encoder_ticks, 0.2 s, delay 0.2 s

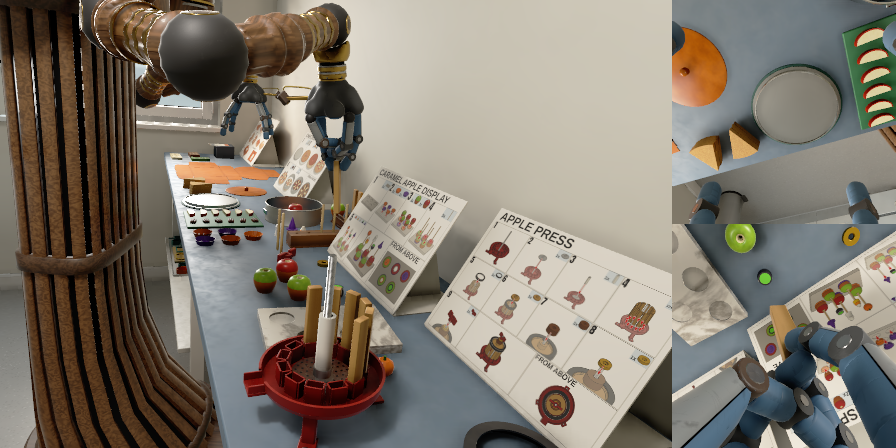R joints 60 81 -80 134 84 -94 41, 534 -195 317, 14 12 -98, 84 52 18, 0, tips 0 34 121, 16 -2 180, -2 17 180, 18 0 148. L joints -49 -66 103 139 83 -116 138, 216 601 287, 0 0 -100, 71 -71 0, 195, tips 0 110 179, 110 0 179, 0 -110 179, -110 0 179. Torso joints 447. Base. Camera 495 -1229 479, 5 96 -28, 100 -2 9
2726,2969,1134,3573,3008,974,2513,0,0,34,121,16,-2,180,-2,17,180,18,0,148,1495,1292,3220,3624,2993,734,3616,195,0,110,179,110,0,179,0,-110,179,-110,0,179,447,0,0,2048

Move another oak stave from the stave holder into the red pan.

2880,2959,1147,3583,3030,951,2450,0,0,34,121,7,6,175,5,6,174,18,0,146,1494,1293,3219,3624,2991,734,3616,195,0,110,179,110,0,179,0,-110,179,-110,0,179,448,0,0,2048
